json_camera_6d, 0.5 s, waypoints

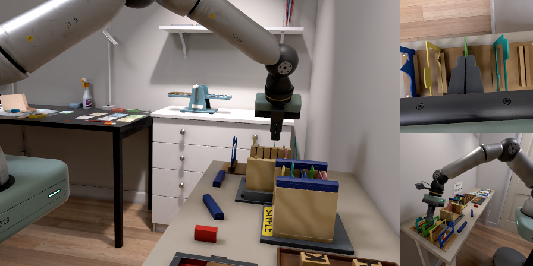R 205 5 946, 8 78 63, 98 7 -20, 0. Base. Camera 286, 3 -98 -19
{"arm": {"position": [0.205, 0.005, 0.946], "rotation": [0.200, -0.628, 0.753, 0.977, 0.068, -0.203], "gripper": 0.000}, "base": [0.000, 0.000, 0.000]}

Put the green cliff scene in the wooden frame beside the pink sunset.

{"arm": {"position": [0.206, -0.068, 0.922], "rotation": [0.199, -0.628, 0.753, 0.977, 0.067, -0.203], "gripper": 0.000}, "base": [0.000, 0.000, 0.000]}
